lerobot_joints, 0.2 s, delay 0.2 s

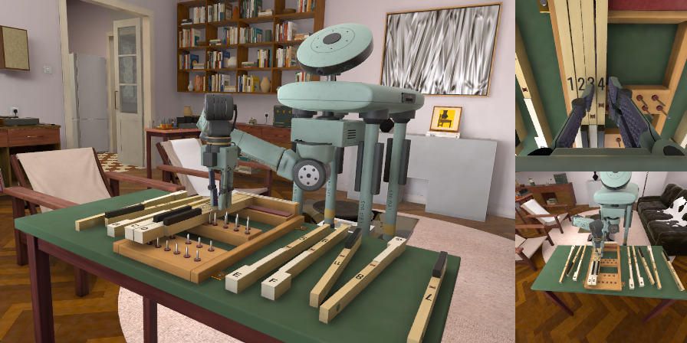R joints 69 106 -67 117 -63 104 -135, 601 -41 969, -4 0 -100, -16 99 1, 24. Torso joints 590. Base. Camera 1246 670 1229, -73 -66 -18, -67 74 4
{"j1.pos": 68.5, "j2.pos": 106.3, "j3.pos": -66.6, "j4.pos": 116.7, "j5.pos": -62.6, "j6.pos": 103.5, "j7.pos": -134.6, "grip.pos": 20, "t1.pos": 589.7, "forward.pos": 0.0, "left.pos": 0.0, "turn_left.pos": 0.0}

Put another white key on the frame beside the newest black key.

{"j1.pos": 66.4, "j2.pos": 108.6, "j3.pos": -64.6, "j4.pos": 115.4, "j5.pos": -59.8, "j6.pos": 104.4, "j7.pos": -132.4, "grip.pos": 20, "t1.pos": 589.7, "forward.pos": 0.0, "left.pos": 0.0, "turn_left.pos": 0.0}
